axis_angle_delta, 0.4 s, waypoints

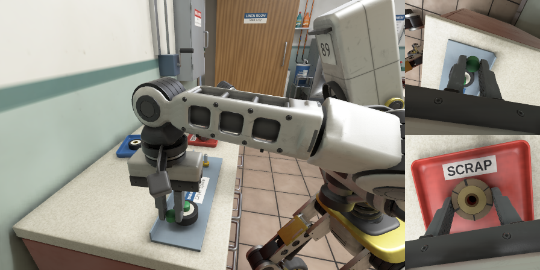R 338 -409 22, 34 -15 -93, -39 -92 0, 57. L 534 75 104, 0 0 -100, 92 -39 0, 20. Base. Camera 545 351 389, -22 -88 -43, -97 25 0

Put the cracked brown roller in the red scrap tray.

right position: 0.0 0.0 0.1; gripper: 7.4
left position: 0.0 0.0 0.0; gripper: 0.0
base: 0.0 0.0 0.0
